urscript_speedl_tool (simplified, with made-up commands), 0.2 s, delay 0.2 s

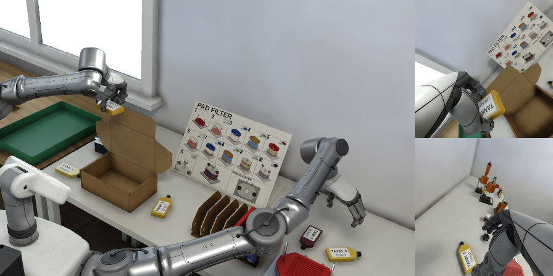R 506 959 1170, 17 97 17, 70 0 -72, 84, tips 11 1 134, 25 101 135, 6 101 135, -11 102 131. L -266 793 1456, -20 97 14, -57 0 -82, 47, tips 13 -17 134, 25 -79 135, 7 -82 136, -11 -80 132. Base. Camera 1152, 4 53 85, 100 -8 0

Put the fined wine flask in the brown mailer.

right: speedl(in_tool([0.000, 0.000, 0.000, 0.00, 0.00, 0.00]), a=5)
right: rq_move(50)
right: set_thumb([0.000, 0.000, 0.000])
right: set_index([0.000, 0.000, 0.000])
right: set_middle([0.000, 0.000, 0.000])
right: set_ring([0.000, 0.000, 0.000])
left: speedl(in_tool([0.001, -0.002, 0.001, 0.00, 0.00, 0.00]), a=5)
left: rq_move(176)
left: set_thumb([0.000, 0.000, 0.000])
left: set_index([0.000, 0.000, 0.000])
left: set_middle([0.000, 0.000, 0.000])
left: set_ring([0.000, 0.000, 0.000])
set_base([-0.037, -0.105, 0.09])
